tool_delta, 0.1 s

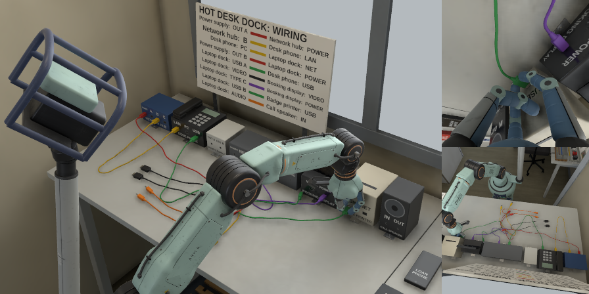R 286 1131 1236, 8 99 10, 60 -13 79, 23, tips 0 28 102, 15 6 148, -12 7 147. Base. Camera 1179, -4 58 81, 100 7 0

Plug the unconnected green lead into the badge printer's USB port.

R503502501499498506485t500500500i479498490m519502492 B500500500
